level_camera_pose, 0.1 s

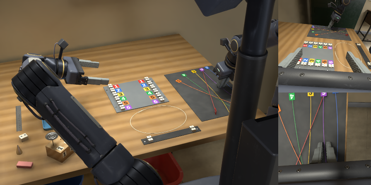R 306 791 1264, -18 92 36, 89 0 45, 8. L -139 667 1142, 89 31 33, 35 -1 -94, 110. Base. Camera 807, -1 55 84, 100 1 0
R576698566482592536589500545008 L465667536589531533535499406110 B500500500

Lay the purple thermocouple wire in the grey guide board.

R576698566482592536589500545009
